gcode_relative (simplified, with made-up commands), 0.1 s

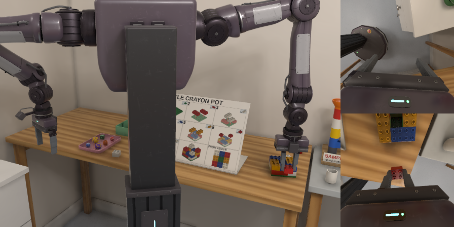R 11 -525 84, 1 0 -100, -28 -96 0, 30. L 232 367 134, 0 0 -100, 82 57 0, 110. Base. Camera -1033 104 663, 94 -16 -31, -17 -99 1

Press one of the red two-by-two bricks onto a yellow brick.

T1 G91 G1 X21.9 Y-1.4 Z8.2 A0.2 B0.2 C-0.8 S20.5
T2 G91 G1 X0.1 Y0.3 Z-0.2
